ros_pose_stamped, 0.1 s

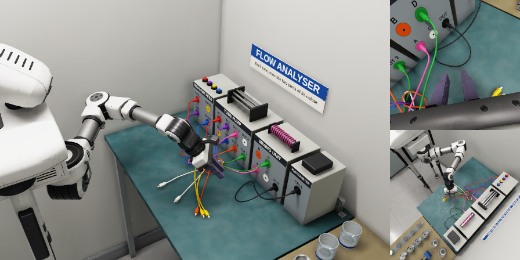R 726 -113 116, 53 -36 -76, -57 -82 -1, 23. Base. Camera 150 -954 1028, 40 71 -58, 87 -49 0
pose: {position: {x: 0.7259, y: -0.1131, z: 0.1161}, orientation: {x: 0.895, y: -0.283, z: 0.329, w: 0.100}}
gripper: {position: 0.0233}
base: {forward: 0.0000, left: 0.0000, turn_left: 0.000}

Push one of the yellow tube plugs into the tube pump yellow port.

pose: {position: {x: 0.6969, y: -0.1145, z: 0.1080}, orientation: {x: 0.840, y: -0.412, z: 0.317, w: 0.158}}
gripper: {position: 0.0263}
